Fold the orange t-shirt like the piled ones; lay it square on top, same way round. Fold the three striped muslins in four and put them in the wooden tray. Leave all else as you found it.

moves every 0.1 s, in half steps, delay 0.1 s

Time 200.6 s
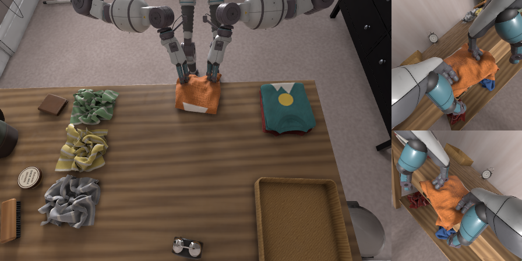C566 R469710420502600492532491406085t521506653i530612655m506612654e355673501 L507709420497600492527508596070t522487654i530397654m506397654e625671489

R499514510470504491500i500501500m501501501 L502516507469498509500i499500501e518512553
R499514510470504491500i500499500m501500501 L500518508469500509500
R500512508470506491500i500498500m500498500 L499516507470500510500
R502514507470506491500i500497500m500497500e501522562 L497516506470500510500
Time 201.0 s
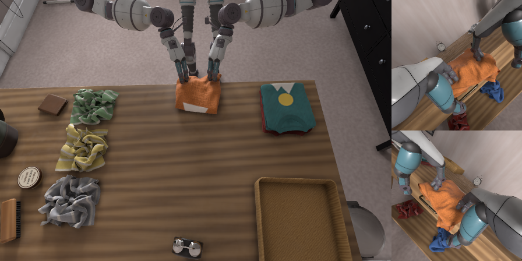C566 R469712422507597475529474408088t521506653i530614655m506615655e353676513 L508711420493597475526526593070t522488654i530397655m506398655e629673499

R503514506470504491500i500497500m500497500e504522562 L499516504469500509500m501500500
R501516501469504492500m500497500e507524562 L499516501470500508500m501500499
R500516500469502492500 L499516501470500508500
R501514499467502491500 L497516500469498509500
